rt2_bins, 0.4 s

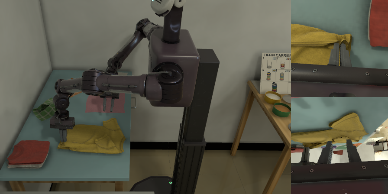R 352 -179 932, 5 79 -62, -100 7 0, 30. L 557 42 902, 1 24 -97, 100 -6 0, 2. Base. Camera 205 1037 1868, -4 -82 -57, -100 2 4

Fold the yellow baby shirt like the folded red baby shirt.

0 128 128 128 128 128 128 185 128 131 126 128 128 128 215 128 128 128
